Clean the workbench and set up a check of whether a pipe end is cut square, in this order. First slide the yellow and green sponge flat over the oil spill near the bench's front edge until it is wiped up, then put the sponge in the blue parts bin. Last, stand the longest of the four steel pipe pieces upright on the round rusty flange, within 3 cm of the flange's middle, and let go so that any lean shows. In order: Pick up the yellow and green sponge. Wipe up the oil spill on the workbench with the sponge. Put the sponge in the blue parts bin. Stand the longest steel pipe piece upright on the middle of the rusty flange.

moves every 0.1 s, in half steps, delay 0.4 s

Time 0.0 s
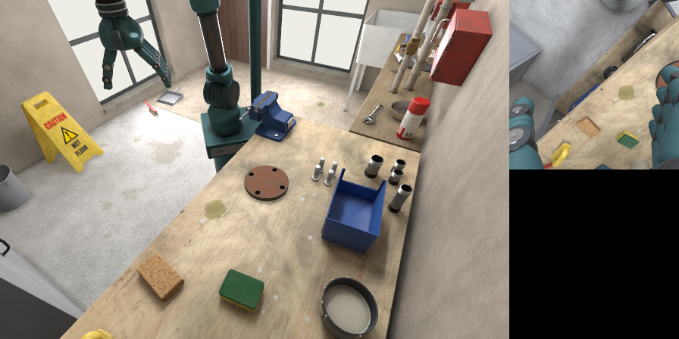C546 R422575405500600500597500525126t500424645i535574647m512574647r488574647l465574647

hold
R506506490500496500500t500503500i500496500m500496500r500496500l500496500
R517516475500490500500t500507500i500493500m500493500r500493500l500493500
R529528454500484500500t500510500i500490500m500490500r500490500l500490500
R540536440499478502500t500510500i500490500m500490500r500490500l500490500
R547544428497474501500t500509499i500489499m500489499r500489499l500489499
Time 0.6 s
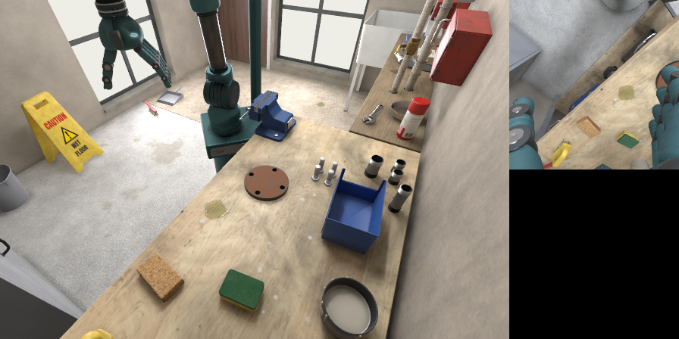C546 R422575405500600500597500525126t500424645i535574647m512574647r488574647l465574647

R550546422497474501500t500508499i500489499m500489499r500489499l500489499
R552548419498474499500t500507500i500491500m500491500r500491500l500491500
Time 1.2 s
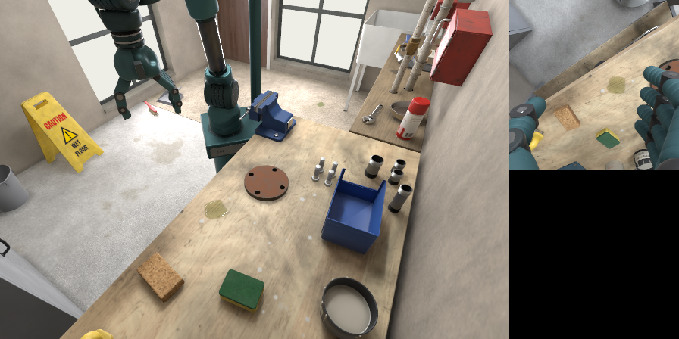C546 R434587386500600499589501546098t500438645i535555646m512555646r488555646l465555646

R551548421498478499500t500501500i500499500m500499500r500499500l500499500
R552550419497478501500t500504499i500501500m500501500r500501500l500501500
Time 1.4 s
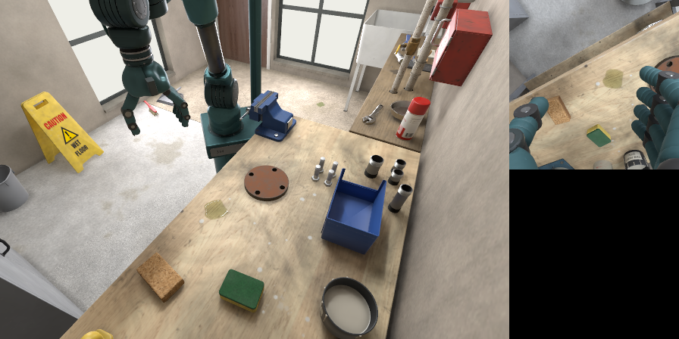C546 R439592377500600499584501554093t500441645i535552647m512552647r488552647l465552647

R552548419497480501500t500502499
R552548419497480501500
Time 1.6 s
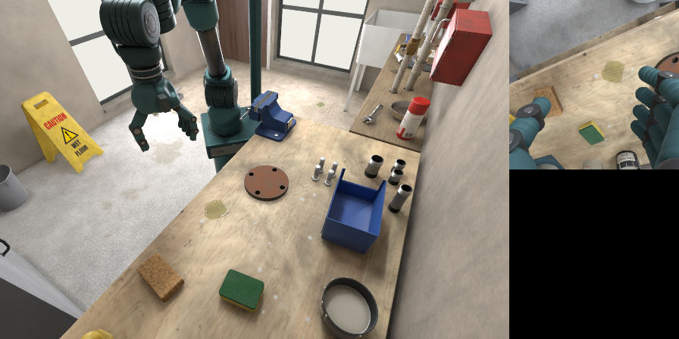C546 R445597369500600498579501561091t500442645i535551646m512551646r488551646l465551646

R551548421498480499500
R552550419498480499500
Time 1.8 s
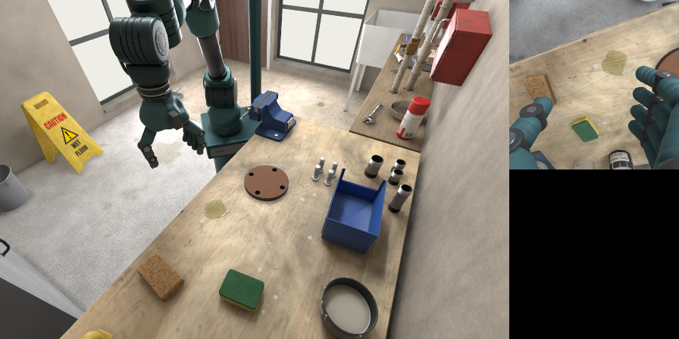C546 R450602361500600498574501568086t500445645i535549647m512549647r488549647l465549647

R550550418497482501500
R551548421497482501500
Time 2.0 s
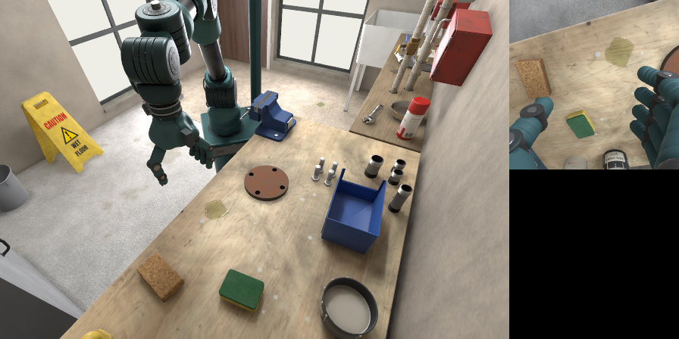C546 R456607352500600498568502573087t500446645i535551647m512551647r488551647l465551647

R551548421498482499500
R551548421497482498500
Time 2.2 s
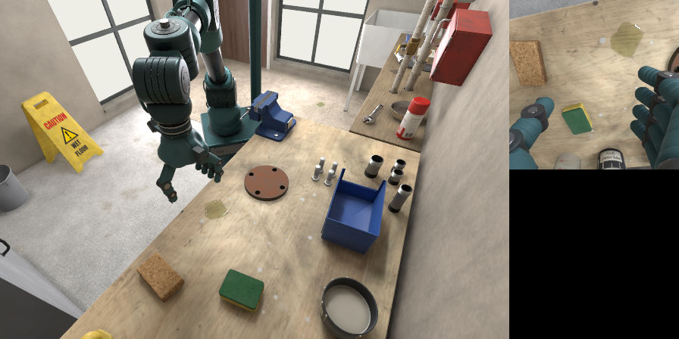C546 R461612343500600497563502578086t500447644i535551647m512551647r488551647l465551647

R552550419496482500500
R548546426497484501500
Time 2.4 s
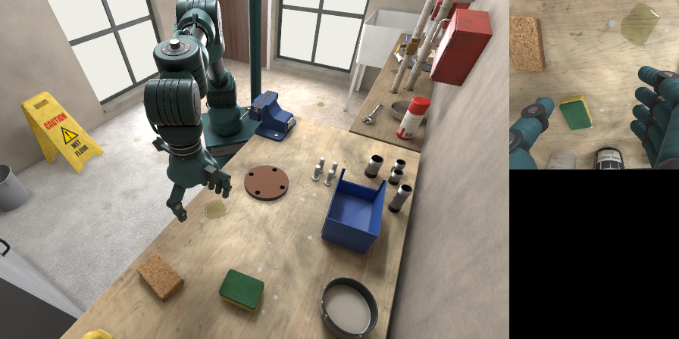C546 R467617335500600497557503582086t500447644i535551647m512551647r488551647l465551647

R541540434497488501500
R536534442497490501500
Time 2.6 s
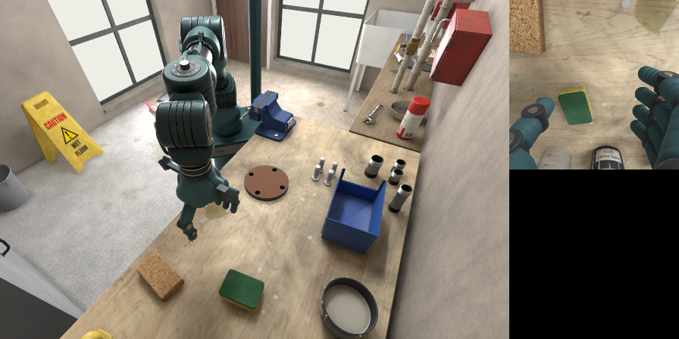C546 R472622327500600496552503585086t500447644i535551647m512551647r488551647l465551647

R533530452494490499500
R525524461491492499500
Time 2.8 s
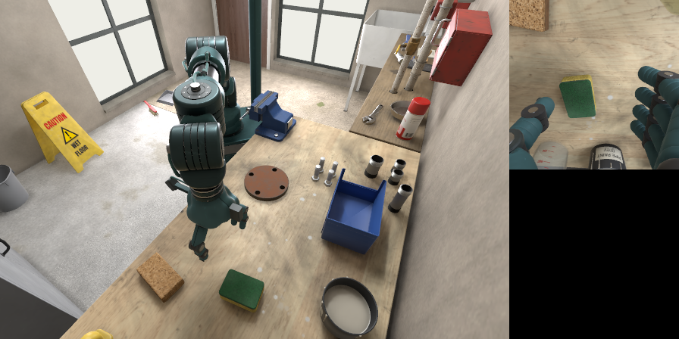C546 R478628318500600495546504589086t500447644i535551647m512551647r488551647l465551647

R516512477
hold
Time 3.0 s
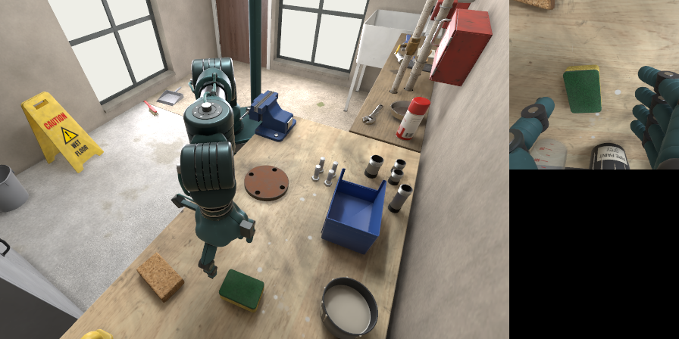C546 R482631312500600495542505590086t500447644i535551647m512551647r488551647l465551647

hold
hold
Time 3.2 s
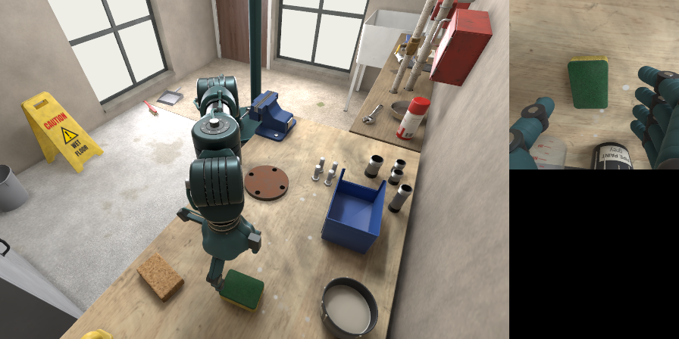C546 R485634307501600493539506592086t500447644i535551647m512551647r488551647l465551647

hold
R505518496t500502500i500498500m500498500r500498500l500498500
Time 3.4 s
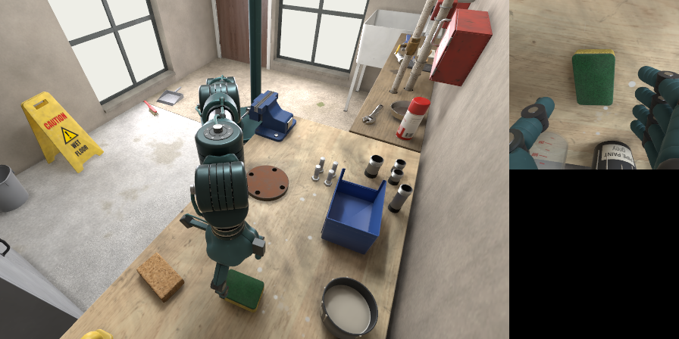C546 R486636305501600491538508592086t500447644i535551647m512551647r488551647l465551647

R512540491500498500500t500504500
R515558490503498499500t500502500
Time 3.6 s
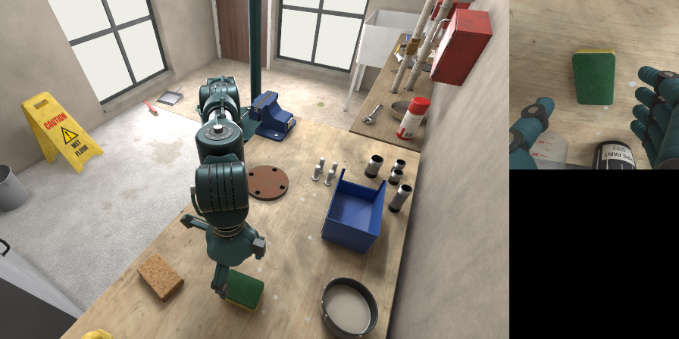C546 R486636305501600491538508592086t500447644i535551647m512551647r488551647l465551647

R512562491t500504500
R508566493504500500500t500507500i500497500m500497500r500497500l500497500
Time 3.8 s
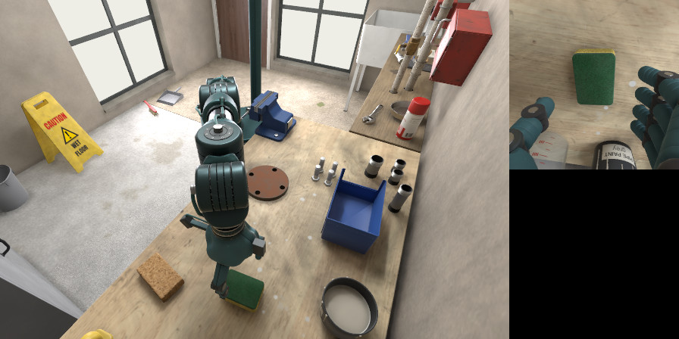C546 R486636305501600491538508592086t500447644i535551647m512551647r488551647l465551647

R505558496t500499500i500499500m500499500r500499500l500499500
R502550497503500502500t500498500
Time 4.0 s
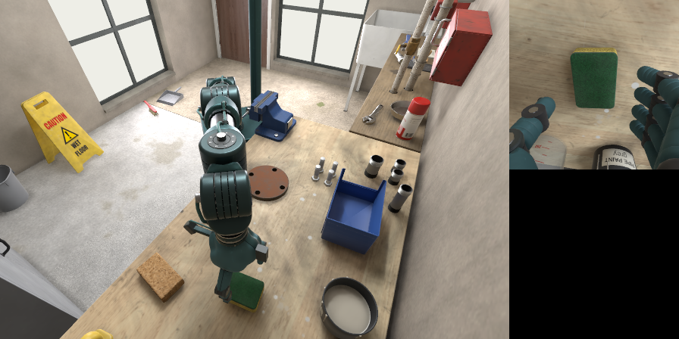C546 R488641304501600491538508592083t500449644i535550646m512550646r488550646l465550646

R499538497t500497500i500501500m500501500r500501500l500501500
R501524498
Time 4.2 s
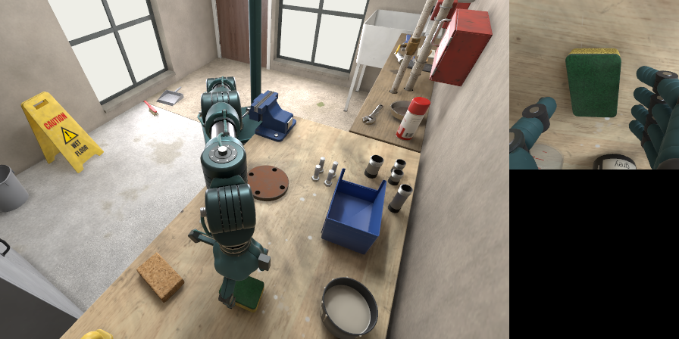C546 R489648303501600492538507592082t500450644i535549647m512549647r488549647l465549647

hold
hold
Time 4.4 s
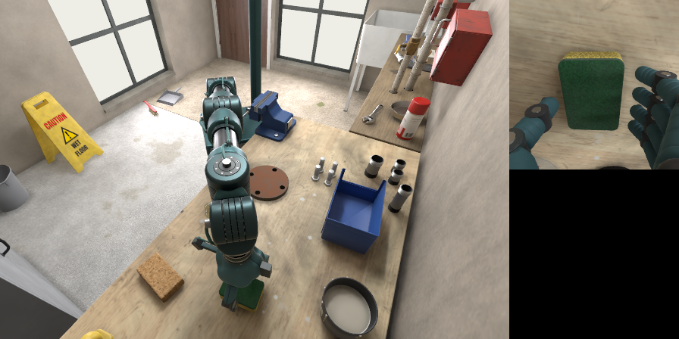C546 R489654303501600494538506592079t500451644i535548646m512548646r488548646l465548646

hold
Rt500504500i500496500m500496500r500496500l500496500
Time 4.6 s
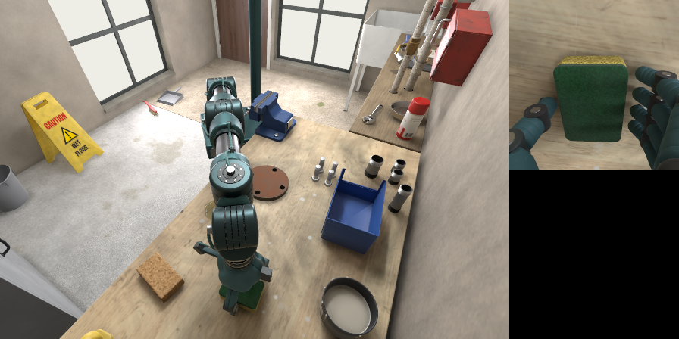C546 R489658302500600495537505593081t500450644i535548647m512548647r488548647l465548647

Rt500507500i500493500m500493500r500493500l500493500
Rt500511500i500490500m500490500r500490500l500490500
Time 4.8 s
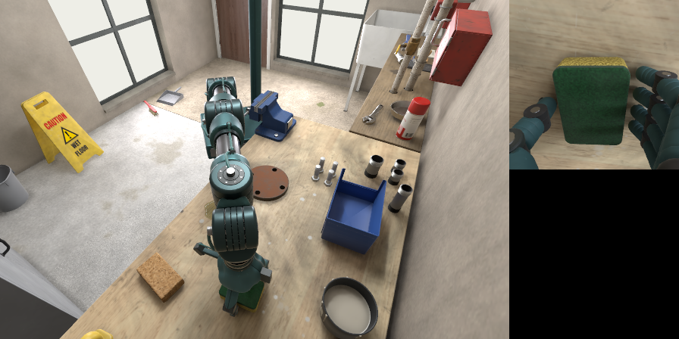C546 R489658302500600494537505593081t500449644i535549647m512549647r488549647l465549647

Rt500510500i500488500m500488500r500488500l500488500
Rt500508500i500488500m500488500r500488500l500488500
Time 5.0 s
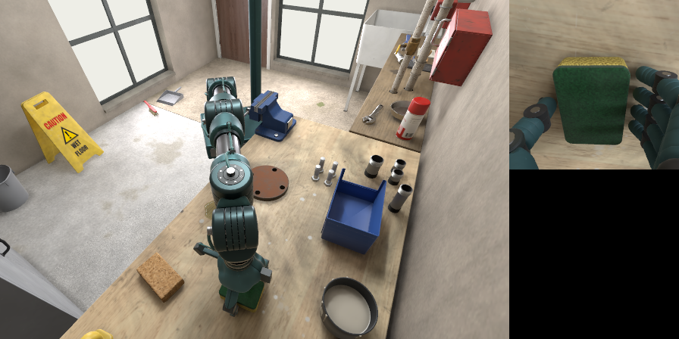C546 R489658302500600494537505593081t500449644i535549646m512549646r488549646l465549646

Rt500506500i500495500m500495500r500495500l500495500
Rt500509500i500495500m500495500r500495500l500495500
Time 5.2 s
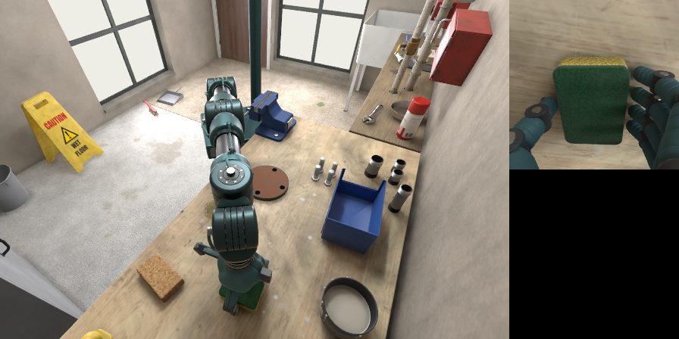C546 R489658302500600494537505593074t500452644i535545646m512545646r488545646l465545646

Rt500502500i500499500m500499500r500499500l500499500
Rt500506499i500497500m500497500r500497500l500497500
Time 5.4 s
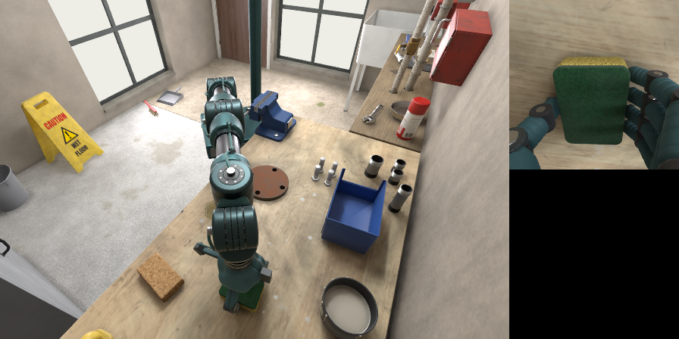C546 R489658302500600494537505593063t500457645i535538647m512538647r488538647l465538647

Rt500510498i500495499m500495499r500495499l500495499
R498490503t500512498
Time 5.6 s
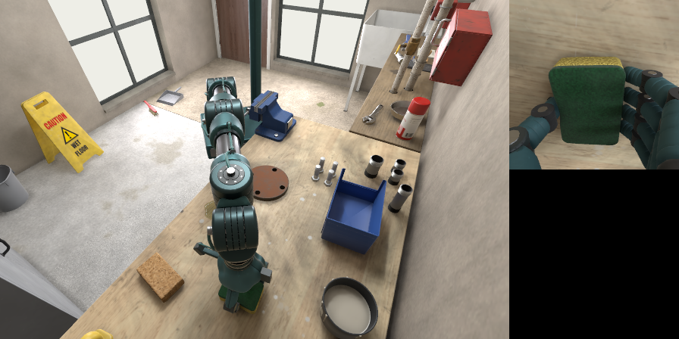C546 R489658302500600494537505593059t500458645i535535647m512535647r488535647l465535647

R497472510501498498500i500494499m500494499r500494499l500495499
R491450520t500510499m500495500r500494500l500495500
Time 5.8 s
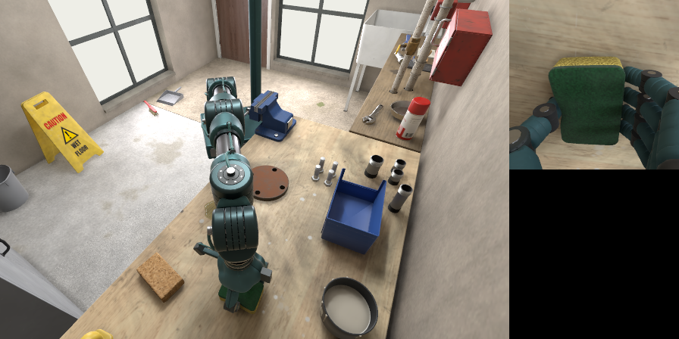C546 R489658302500600494537505593057t500459645i535534647m512534647r488535647l465534647

R484432532500496500500t500510499i500494500m500494500l500495500
R477432547r500495500l500495500
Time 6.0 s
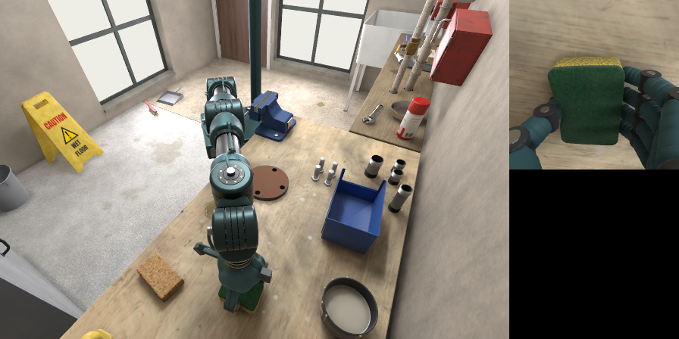C546 R489658302500600494537505593054t500461644i535533646m512533646r488533646l465533646

R472456560502496501500t500510498i500494499m500494499r500494499l500495499
R469476570502496501500i500495499l500495499
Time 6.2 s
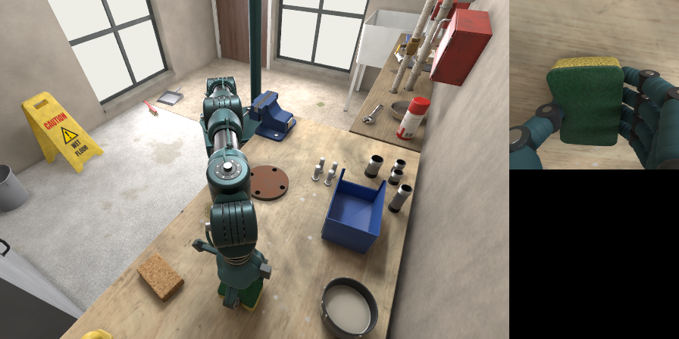C546 R489654304501600495537505593049t500464644i535531646m512532646r488532646l465531646

R465494579t500507499
R458506589t500504500i500497500m500497500r500497500l500497500
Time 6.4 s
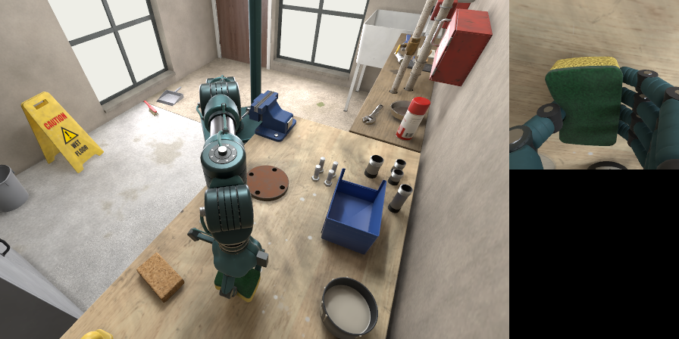C546 R487647307501600494536505593046t500465644i535530646m512530647r488530647l465530646

R456514595t500503500i500498500m500498500l500498500
R456514595502498501500t500502500r500498500
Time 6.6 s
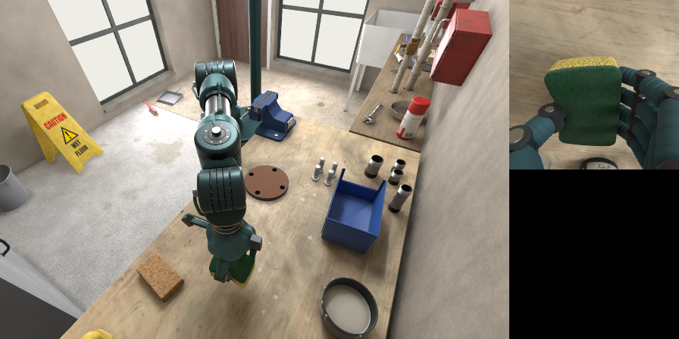C546 R484643314501600495534505594044t500466644i535528646m512529646r488529646l465528646

R458514591t500502500i500499500r500498500l500499500
R459514587t500502500m500498500
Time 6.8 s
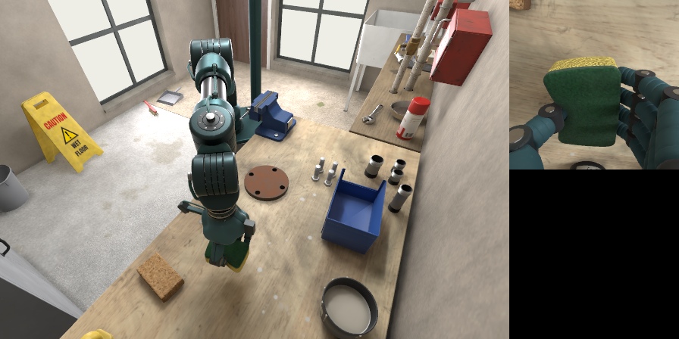C546 R480643323501600495534505594043t500467644i535528646m512528646r488528646l465528646

R468512571502502501500
R476508553t500505500i500498500l500498500
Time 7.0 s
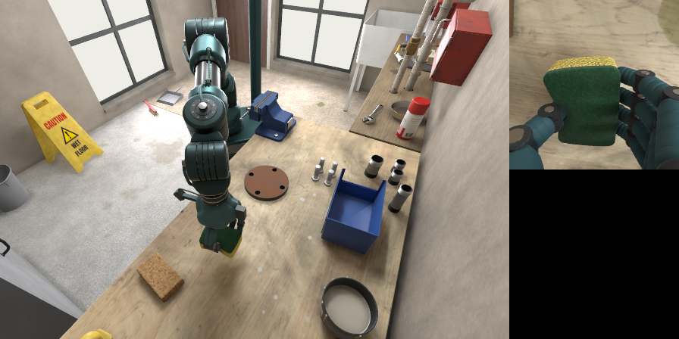C546 R475644333501600494534505594045t500465644i535528646m512528647r488528647l465528646

R486504531t500508498i500497499m500497499r500496499l500497499
Rt500509498i500496499m500496499
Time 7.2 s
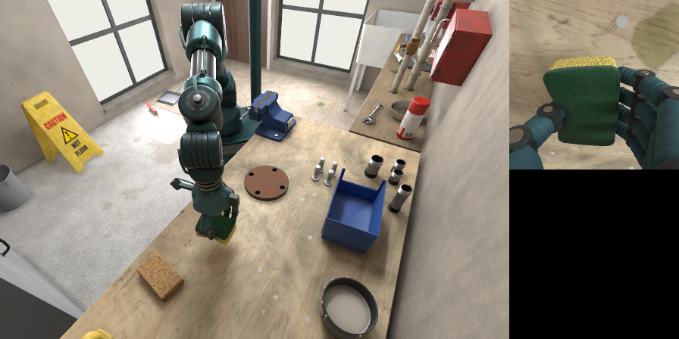C546 R471646342500600495533505594046t500464644i535528647m512528647r488529647l465528647

Rl500496499
Rt500508499
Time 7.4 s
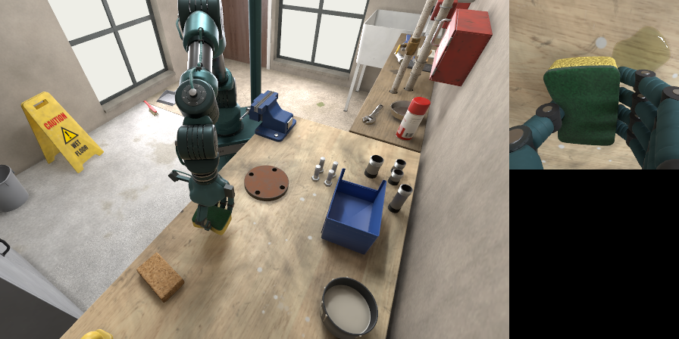C546 R468647349500600495534505594048t500463645i535528647m512529647r488529647l465528647

Rt500506500i500497500l500498500
R500510500t500505500i500498500m500498500r500498500
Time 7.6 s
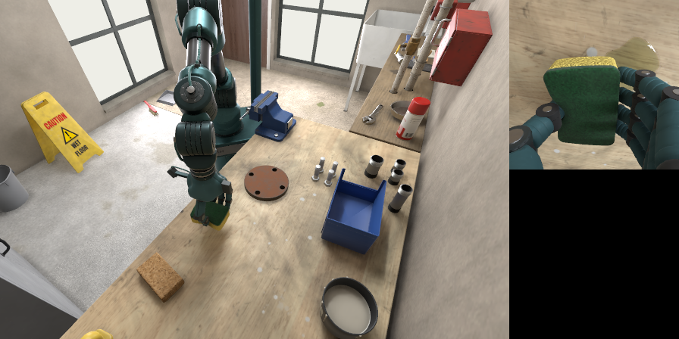C546 R467647352500600495534505594047t500463645i535528647m512528647r488529647l465528647

R500530500t500504500
R499548502t500503500i500499500l500499500
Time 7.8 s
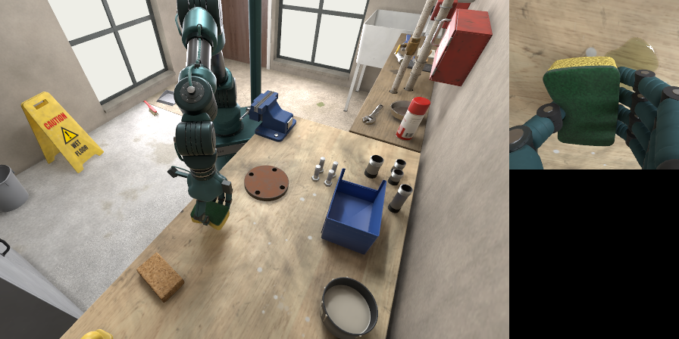C546 R467647352500600495534504594045t500465644i535528646m512528647r488528647l465527646

R500554504m500498500
R502542520r500498500
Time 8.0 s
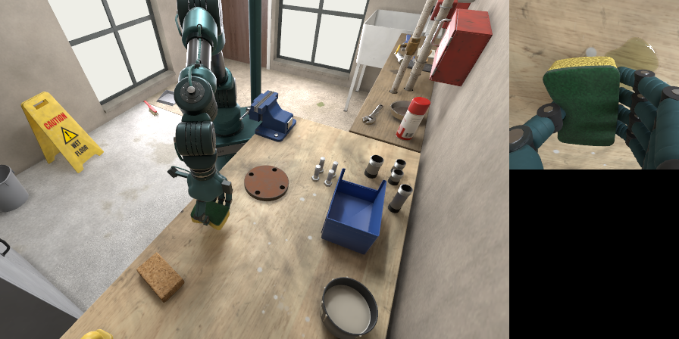C546 R467647352500600495534504594045t500465644i535528647m512528647r488528647l465528646

R504522541
R506506557t500505499
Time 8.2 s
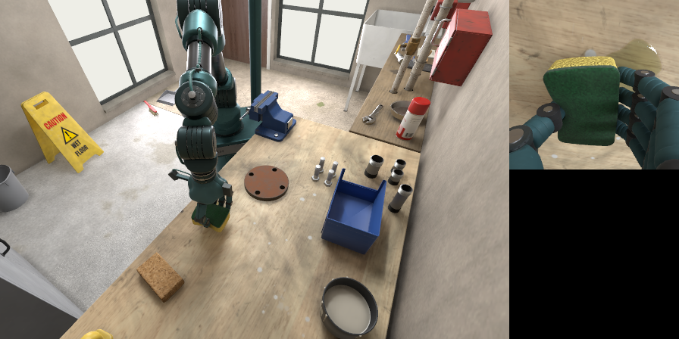C546 R467651352500600496534504594046t500464645i535528647m512528647r488529647l465528647

R507500564t500507499i500497499m500497499r500497499l500497499
R507500564
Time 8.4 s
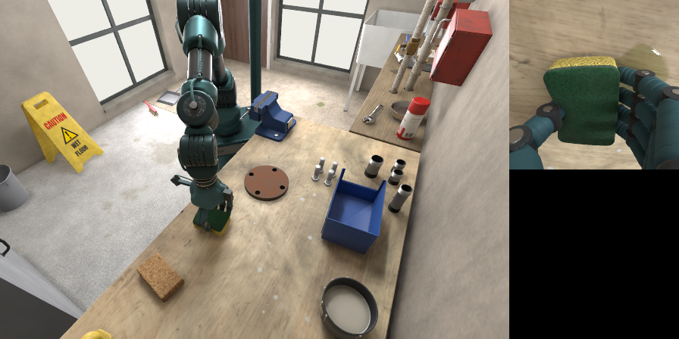C546 R467657353500600496534504594047t500463645i535528647m512529647r488529647l465528647

R506500566
R506500561
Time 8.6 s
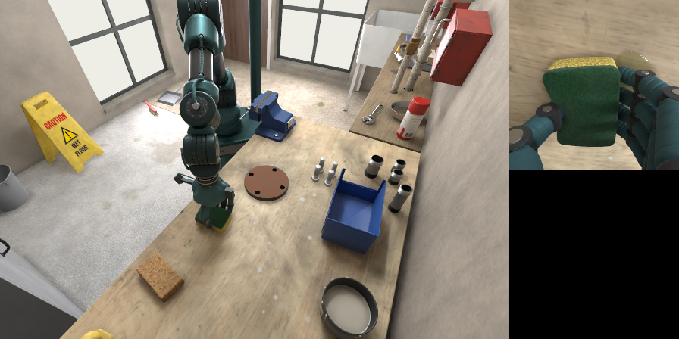C546 R467658358500600495534505594048t500463645i535528647m512529647r488529647l465528647

R507500560l500498500
R504502537t500508499
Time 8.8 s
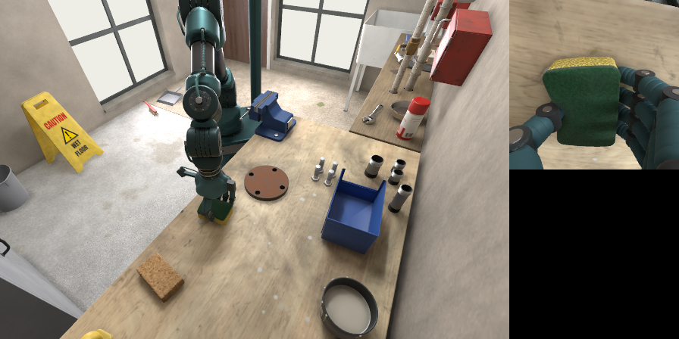C546 R468658364500600495534505594047t500463645i535528647m512528647r488529647l465528647

R499500495
R494500459
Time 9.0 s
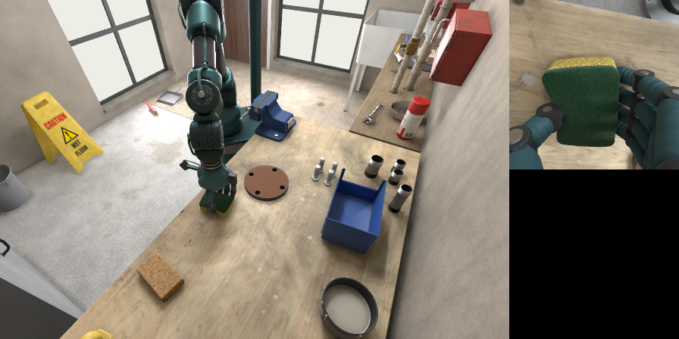C546 R468658371500600495534505594047t500463645i535527646m512528647r488528647l465527646

R490502441t500506499
R491502437t500505499i500498500
